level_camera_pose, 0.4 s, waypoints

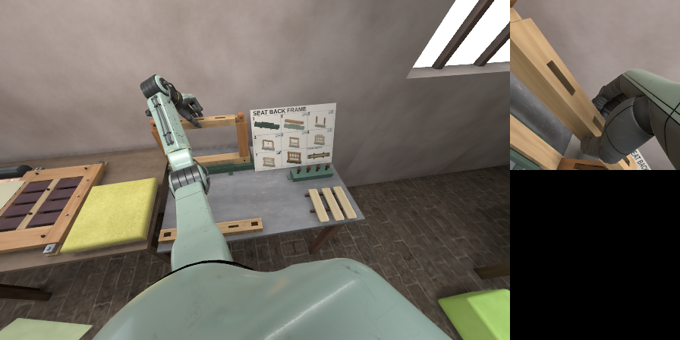R -271 477 705, 41 91 7, -14 -1 99, 32, tips 19 30 148, 32 81 150, 8 82 150, -13 52 68. Base. Head -40 50. Camera 833, 0 77 64, 100 0 0
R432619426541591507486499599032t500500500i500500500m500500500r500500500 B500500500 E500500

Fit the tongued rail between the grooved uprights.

R432643426541591507486499599017t503526493i498485496m499488496 E501500
